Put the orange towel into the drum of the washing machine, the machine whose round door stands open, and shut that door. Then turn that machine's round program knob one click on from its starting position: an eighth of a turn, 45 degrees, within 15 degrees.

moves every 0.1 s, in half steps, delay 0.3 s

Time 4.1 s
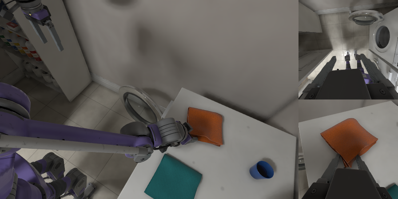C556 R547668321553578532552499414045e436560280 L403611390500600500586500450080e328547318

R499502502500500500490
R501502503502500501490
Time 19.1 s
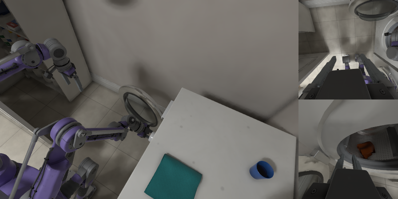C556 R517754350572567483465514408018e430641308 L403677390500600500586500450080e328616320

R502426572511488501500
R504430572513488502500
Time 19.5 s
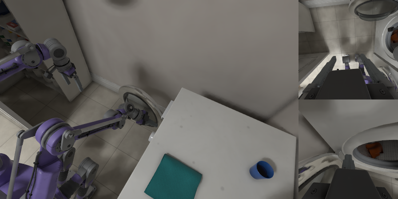C556 R516737366572569494472521406000e423634304 L403677390500600500586500450080e328616320

R505442570513490506500
R505450570513490506500
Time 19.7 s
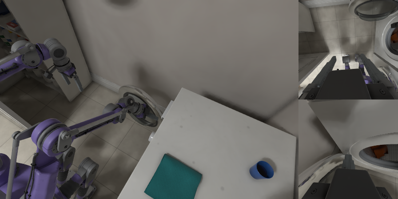C556 R517729373571570500476525406000e422632302 L403677390500600500586500450080e328616320

R503458571512490508500
R499466569511492510500
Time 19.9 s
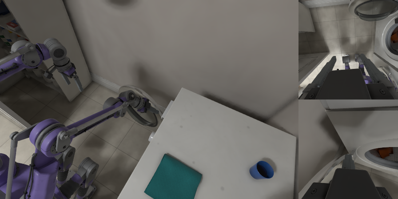C556 R517723381570571506479528406000e421631302 L403677390500600500586500450080e328616320

R496476567511492510500
R493484568512492513500
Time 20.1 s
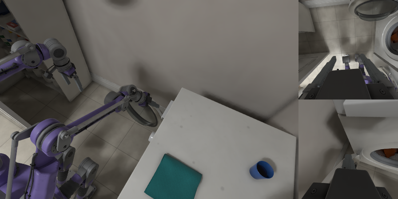C556 R518718389567573511481532407000e421632302 L403677390500600500586500450080e328616320

R489490566511494514500
R485498562510494516500
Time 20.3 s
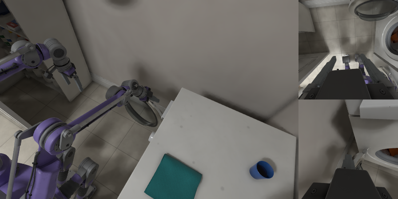C556 R517714396564575516483534408000e422633304 L403677390500600500586500450080e328616320

R479506559507494517500
R479510556506496519500
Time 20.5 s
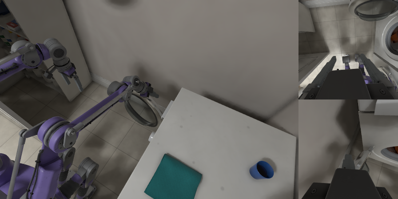C556 R517713403560578521483537409000e423636306 L403677390500600500586500450080e328616320

R476516553506496519500
R472520547506496519500
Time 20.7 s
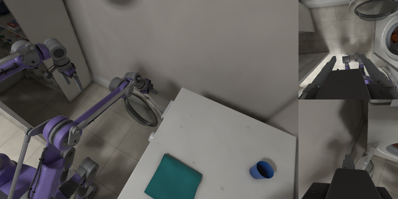C556 R515713410554580524483539410000e425639309 L403677390500600500586500450080e328616320

R470522541504496520500
R473522536502496519500
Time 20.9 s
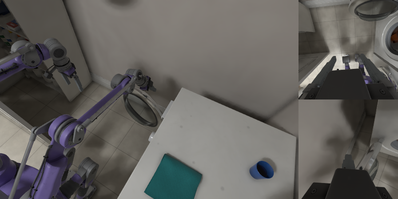C556 R512714416548584526481539410000e427643312 L403677390500600500586500450080e327616320

R473522531501496516500
R473522527502498514500
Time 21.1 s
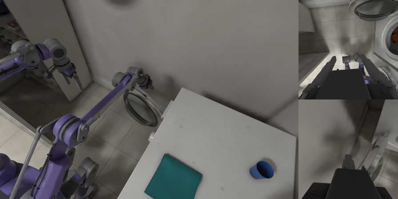C556 R509716421542586529479540411000e428647315 L403677390500600500586500450080e327616320

R477522524500498513500
R478520522500498513500
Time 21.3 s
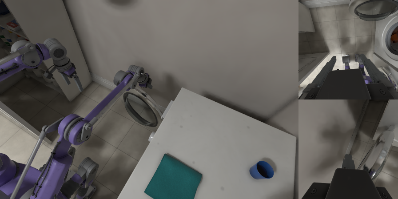C556 R506719425535589530478539410000e430651318 L403677390500600500586500450080e327616320

R479520521501498512500
R479516519501498512500
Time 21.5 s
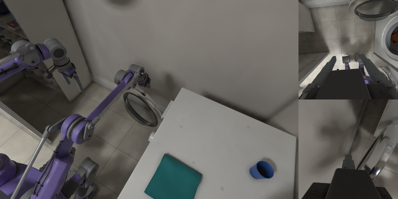C556 R503721428531590530476538410000e430655320 L403677390500600500586500450080e327616320

R481516515501498512500
R486512511
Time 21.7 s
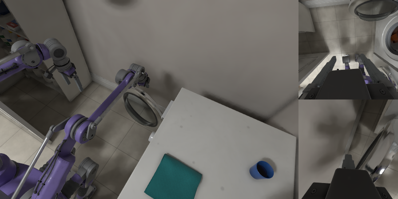C556 R501723430526592530475537410000e431659322 L403677390500600500586500450080e327616320

R493506505501500503500
hold
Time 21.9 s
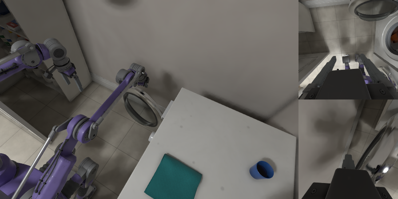C556 R499725432522593531475536410000e432663324 L403677390500600500586500450080e328616320

hold
R483500485491498504500
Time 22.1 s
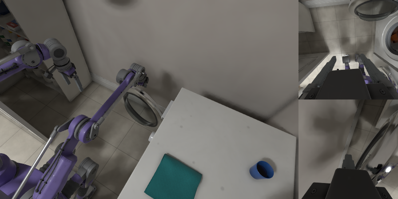C556 R498726433520593531474535410000e432665325 L403677390500600500586500450080e327616320

R465500471483498507500
R456500462479498507500
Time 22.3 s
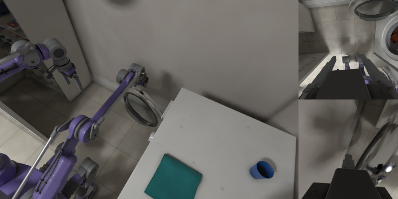C556 R497726433520593531474535410000e432665325 L403677390500600500586500450080e328616320

R451500455476498508500
R445500441469498509500
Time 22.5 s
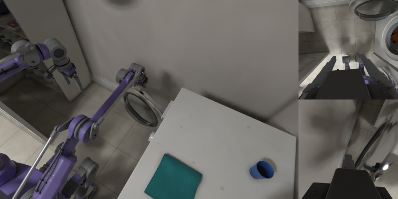C556 R495726431517595527474531409000e432665325 L403677390500600500586500450080e328616320

R439500425463498511500
R436500412459500511500
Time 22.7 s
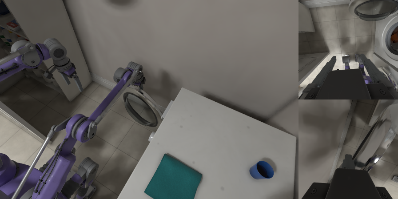C556 R490726427515597520474523406000e431663324 L403677390500600500586500450080e328616320

R440500401456500507500
R448498394456498503500
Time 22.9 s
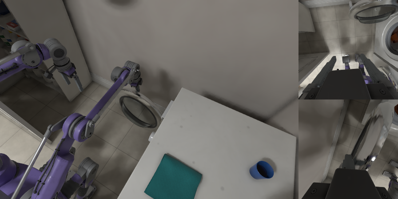C556 R484726420511599508474511404000e429660324 L403677390500600500586500450080e328616320

R456498391457498501500
R467498387460500496500
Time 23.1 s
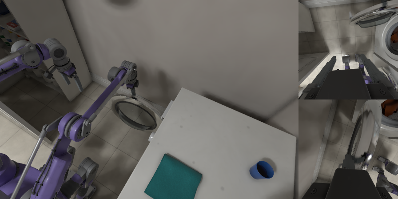C556 R477727410508599493474495404000e427656323 L403677390500600500586500450080e328616320

R478498386462502490500
R488498385467502486500
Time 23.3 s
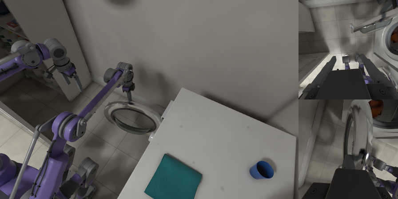C556 R472726398507597478475480405000e424650320 L403677390500600500586500450080e328616320

R499498386473502482500
R510498386478500478500
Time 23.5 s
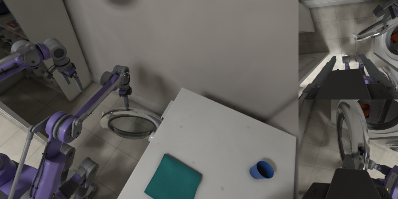C556 R468726386509593464474467409000e421645317 L403677390500600500586500450080e328616320

R520498389482500473500
R530498394487500469500
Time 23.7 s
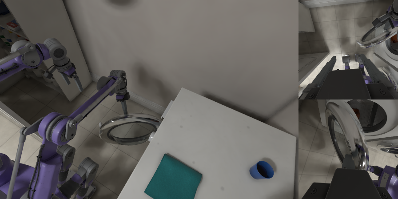C556 R467726374514588454471459413000e419640313 L403677390500600500586500450080e328616320

R537498400492498467500
R539500412496496467500
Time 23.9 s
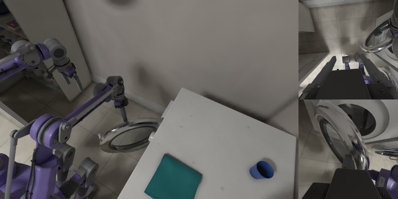C556 R469726362522582448468455416000e417635308 L403677390500600500586500450080e328616320

R539500426500496469500
R540498437503496472500
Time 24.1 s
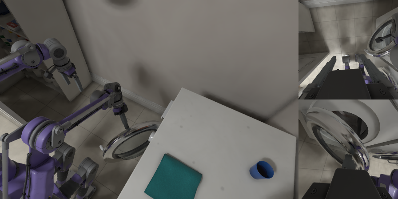C556 R472726350532577444463456418000e415630303 L403677390500600500586500450080e328616320

R539498448504494475500
R535498457504494479500
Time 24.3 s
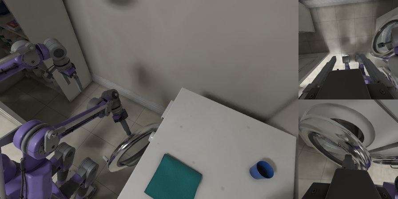C556 R476726341542572445459461418000e414627299 L403677390500600500586500450080e328616320

R534500463503494481500
R531500469504494482500
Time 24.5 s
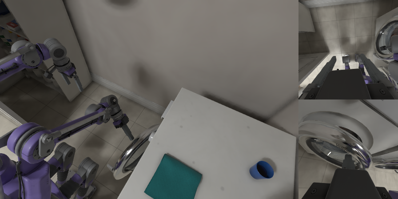C556 R481726335550568446457466417000e413624295 L403677390500600500586500450080e328616320

R529500474505494485500
R525500477504494487500
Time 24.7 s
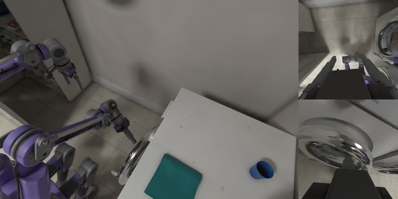C556 R484725330556565448456470415000e412623292 L403677390500600500586500450080e328616320

R523500480504496488500
R521498481504496488500
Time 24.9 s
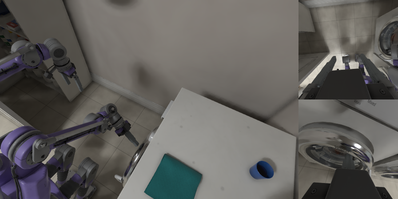C556 R488725327561562451456475414000e412622291 L403677390500600500586500450080e328616320

R518498482503496490500
R510498489501496494500
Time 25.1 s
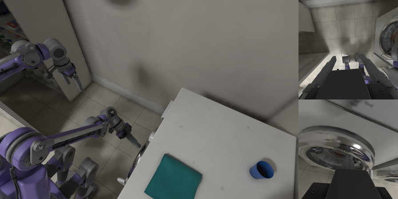C556 R490726325565560453457478412000e411622290 L403677390500600500586500450080e328616320

hold
hold
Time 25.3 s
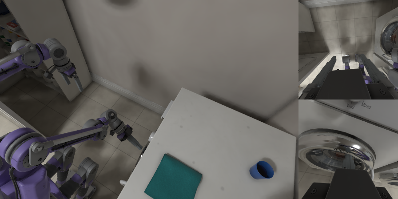C556 R493725322568558455457481412000e411621289 L403677390500600500586500450080e328616320

R487480507498500499518
R475454519497500496540
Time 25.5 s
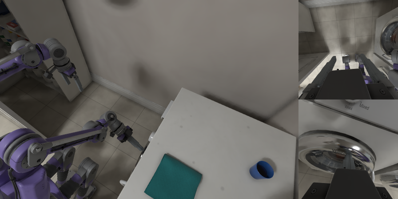C556 R493725322570557456458482411000e411621288 L403677390500600500586500450080e328616320

R474426525492500485540
R485410526485498472540
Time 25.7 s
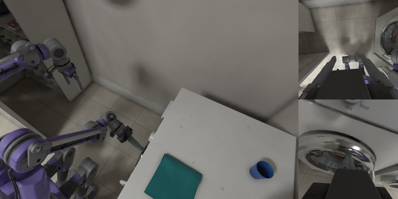C556 R493725322570556456458482411000e411621288 L403677390500600500586500450080e328616320

R504410524479498462531
R520416519476498459531
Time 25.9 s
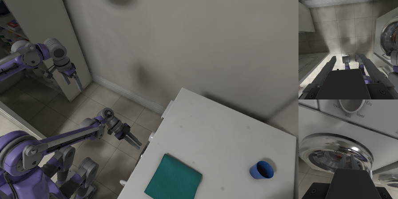C556 R490718324571554455458481411021e409619286 L403677390500600500586500450080e328616320

R525420517475498456500
R521426515476498459509
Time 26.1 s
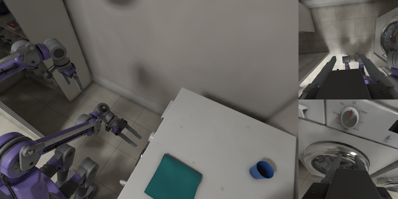C556 R489708327577543453456481412049e407619285 L403677390500600500586500450080e328616320

R516442513481498466500
R513458509486498475500
